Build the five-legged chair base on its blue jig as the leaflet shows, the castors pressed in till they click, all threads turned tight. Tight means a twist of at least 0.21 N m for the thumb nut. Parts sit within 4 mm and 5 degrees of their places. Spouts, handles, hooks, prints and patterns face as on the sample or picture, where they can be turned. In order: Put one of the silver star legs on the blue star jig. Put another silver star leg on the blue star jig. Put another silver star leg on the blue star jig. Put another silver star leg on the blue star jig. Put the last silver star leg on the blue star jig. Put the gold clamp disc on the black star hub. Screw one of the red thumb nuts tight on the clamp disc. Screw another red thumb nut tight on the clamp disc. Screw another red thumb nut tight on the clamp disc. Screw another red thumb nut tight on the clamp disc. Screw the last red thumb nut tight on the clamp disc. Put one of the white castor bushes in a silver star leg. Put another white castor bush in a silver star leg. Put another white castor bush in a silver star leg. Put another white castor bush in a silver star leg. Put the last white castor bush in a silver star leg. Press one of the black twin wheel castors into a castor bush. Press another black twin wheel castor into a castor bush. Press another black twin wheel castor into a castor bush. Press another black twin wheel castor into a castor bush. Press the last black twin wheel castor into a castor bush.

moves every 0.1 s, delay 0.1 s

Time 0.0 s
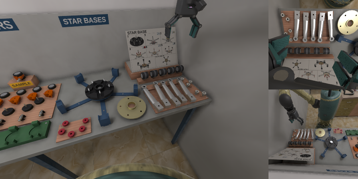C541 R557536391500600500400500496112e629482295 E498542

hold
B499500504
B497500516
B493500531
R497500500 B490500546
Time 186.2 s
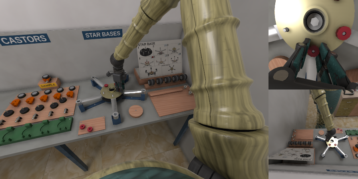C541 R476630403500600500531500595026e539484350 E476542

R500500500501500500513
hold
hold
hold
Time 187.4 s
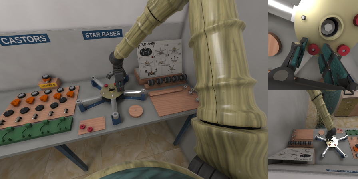C541 R476627403501600499460501592039e548488354 E476542

R499500499500447500500
R500501500500447500500e528523515
R500501500499446500500
R500499500499446500500e524523513
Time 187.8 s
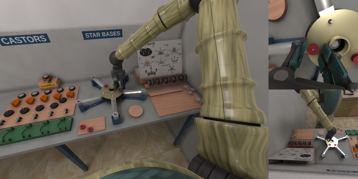C541 R476627403501600500406501533039e562497361 E476542

R499499499500447500500
R499500499500446501500e520522510
R500501500499447500500e520524510
R500501500500447500500
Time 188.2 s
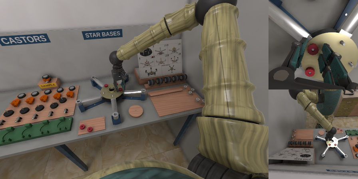C541 R476627403500600500412500452039e572507366 E476542

R499500500500446500500e514519508
R499499499500447500500
R500500499499448500500e512519507
R500501500499449500500
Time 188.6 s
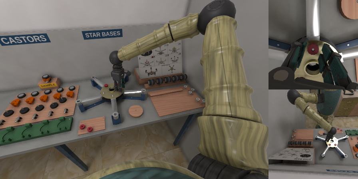C541 R476627403500600500474500403039e578515370 E476542

R500500500500449500500e509515505
R499499499500449501500
R499500499500449501500e508515504
R500501500500449500500
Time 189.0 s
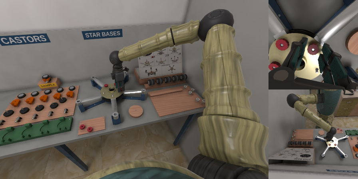C541 R476627403500600500559500419039e583524372 E476542

R500500500500449500500e507514504
R500499500500449500500
R500500499500449500500e505512503
R499503499500457500500
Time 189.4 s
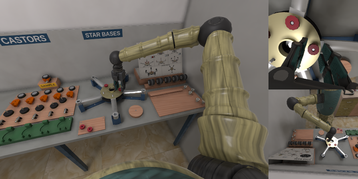C541 R476627403500600500597500475039e585528373 E476542

R500507500500471500500
R500506500500484500500
hold
hold
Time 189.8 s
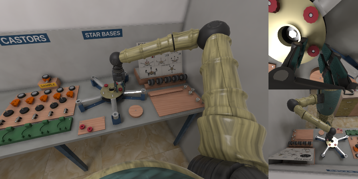C541 R476629403500600500597500522039e586531374 E476542

R499500500500500500477
hold
hold
R499499499
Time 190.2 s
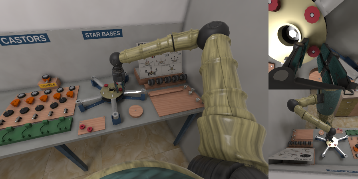C541 R476629403500600500597500523027e586532374 E476542

Re503504501
R499499499500514501500
R499499499500534501500
R499499499500546500500e497490497
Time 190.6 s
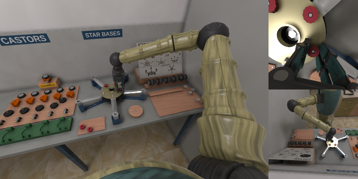C541 R476629403500600500599500515026e586532374 E476542

R499499499500550500500
R499499499501551500500e496489497
R499499499501550500500
R499499499501551500500e495487496
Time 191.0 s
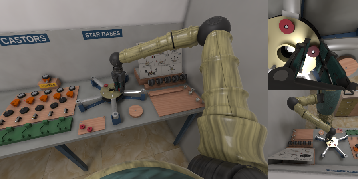C541 R476629403500600500583500445026e584527373 E476542

R499499499501551500500
R499499499501552500500e493485495
R499499499501553500500
R499499499501553500500e491483495
